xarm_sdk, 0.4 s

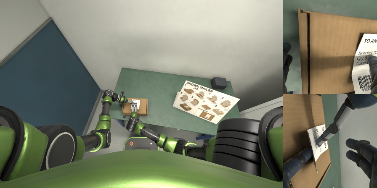R 423 60 123, 94 -2 -34, 34 -5 94, 57, tips 0 -39 145, 12 35 146, -12 36 146. L 471 134 62, 4 -28 -96, -6 -96 28, 126, tips 0 77 145, 12 -74 147, -12 -74 147. Base. Head 0 62. Camera 97 1 981, 47 0 -88, 0 -100 0
right.set_servo_cartesian([423.2, 60.2, 122.7, 110.2, -2.3, 88.2])
right.set_gripper_position(385)
right.move_thumb(0.0, -38.7, 145.1)
right.move_index(11.5, 35.5, 146.3)
right.move_middle(-11.5, 35.8, 146.4)
left.set_servo_cartesian([471.0, 133.9, 62.4, 163.7, -2.9, -2.5])
left.set_gripper_position(850)
left.move_thumb(0.0, 77.3, 144.8)
left.move_index(11.5, -74.3, 147.0)
left.move_middle(-11.5, -74.0, 146.9)
base.move(0.0, 0.0, 0.0)
head.move(0.0, 62.0)

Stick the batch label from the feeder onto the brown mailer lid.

right.set_servo_cartesian([422.7, 60.4, 123.0, 110.2, -2.3, 88.2])
right.set_gripper_position(380)
right.move_thumb(0.0, -37.5, 144.7)
right.move_index(11.5, 35.8, 146.4)
left.set_servo_cartesian([470.4, 134.4, 53.3, 163.9, -2.8, -2.5])
left.set_gripper_position(822)
left.move_thumb(0.0, 73.9, 146.0)
left.move_index(11.5, -73.5, 147.0)
left.move_middle(-11.5, -73.6, 147.0)
base.move(0.1, 0.0, 0.0)
